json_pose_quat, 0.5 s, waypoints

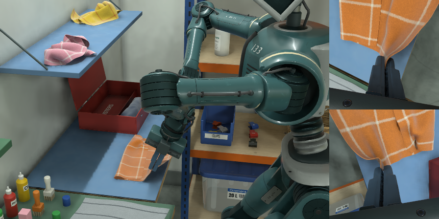R 400 -139 60, 34 0 -94, 94 1 34, 2. L 398 109 58, 40 0 -92, -92 1 -40, 2. Base. Camera 156 1268 799, 16 -89 -42, -98 -18 0
{"right": {"position": [0.400, -0.139, 0.060], "rotation": [0.123, 0.694, 0.699, 0.119], "gripper": 0.002}, "left": {"position": [0.398, 0.109, 0.058], "rotation": [0.144, -0.688, 0.696, -0.143], "gripper": 0.002}, "base": [0.000, 0.000, 0.000]}

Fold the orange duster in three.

{"right": {"position": [0.433, -0.140, 0.076], "rotation": [0.027, 0.705, 0.708, 0.021], "gripper": 0.000}, "left": {"position": [0.431, 0.110, 0.074], "rotation": [0.043, -0.702, 0.710, -0.044], "gripper": 0.000}}
